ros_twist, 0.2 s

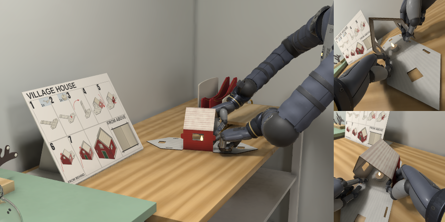R 452 -232 38, 9 54 -84, 99 -14 2, 0, tips 15 41 120, 17 52 121, 8 46 63, -10 43 56, -22 42 51. L 413 -115 -10, 27 -14 -95, -94 17 -30, 0, tips 33 -78 95, 29 -110 121, 5 -40 64, -10 -38 59, -22 -37 55. Base. Camera 481 1485 520, 8 -97 -23, -100 -9 0

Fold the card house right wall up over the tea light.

right_twist: {linear: {x: 0.001, y: 0.014, z: -0.030}, angular: {x: 0.53, y: -0.08, z: -0.03}}
right_gripper: {position: 0.000}
right_thumb: {thumb_x: 0.001, thumb_y: -0.005, thumb_z: 0.003}
right_index: {index_x: -0.007, index_y: 0.009, index_z: 0.005}
right_middle: {middle_x: 0.000, middle_y: 0.000, middle_z: 0.000}
right_ring: {ring_x: 0.000, ring_y: 0.000, ring_z: 0.000}
right_little: {little_x: 0.000, little_y: 0.000, little_z: 0.000}
left_twist: {linear: {x: 0.000, y: 0.000, z: 0.000}, angular: {x: 0.00, y: 0.00, z: 0.00}}
left_gripper: {position: 0.000}
left_thumb: {thumb_x: 0.000, thumb_y: 0.000, thumb_z: 0.000}
left_index: {index_x: 0.000, index_y: 0.000, index_z: 0.000}
left_middle: {middle_x: 0.000, middle_y: 0.000, middle_z: 0.000}
left_ring: {ring_x: 0.000, ring_y: 0.000, ring_z: 0.000}
left_little: {little_x: 0.000, little_y: 0.000, little_z: 0.000}
cmd_vel: {linear: {x: 0.000, y: 0.000}, angular: {z: 0.00}}
